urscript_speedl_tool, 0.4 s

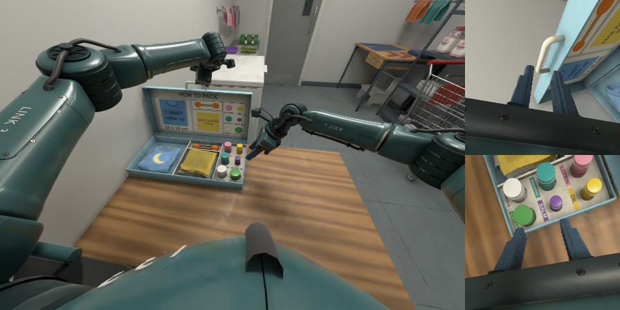R 70 408 425, -50 85 15, 29 0 96, 48. L -133 217 653, -38 58 72, -10 74 -66, 25. Base. Head 8 45. Camera 552, 0 71 71, 100 0 0

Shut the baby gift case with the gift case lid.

speedl(in_tool([-0.108, -0.033, -0.088, -0.01, 0.00, 0.04]), a=5) # right
rq_move(137) # right
speedl(in_tool([0.001, -0.003, 0.028, -0.02, 0.00, 0.01]), a=5) # left
rq_move(197) # left
set_base([0.000, 0.000, 0.000])
set_head([0.00, 0.00])
